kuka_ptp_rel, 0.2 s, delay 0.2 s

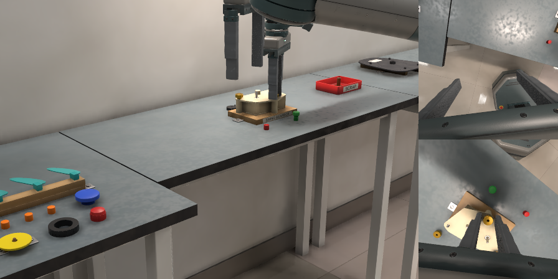R joints 92 29 -93 97 -89 87 -116, 624 -119 73, 0 0 -100, -6 100 0, 31. L joints 106 48 -88 108 104 -100 62, 559 259 229, 0 0 -100, 0 -100 0, 128. Torso joints 563. Camera 91 1384 491, 42 -85 -33, -90 -44 -1

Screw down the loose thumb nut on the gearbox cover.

R: PTP_REL {A1 -0.07, A2 -0.16, A3 0.09, A4 -0.25, A5 0.01, A6 0.11, A7 21.90}
R: GRIP(0.0)
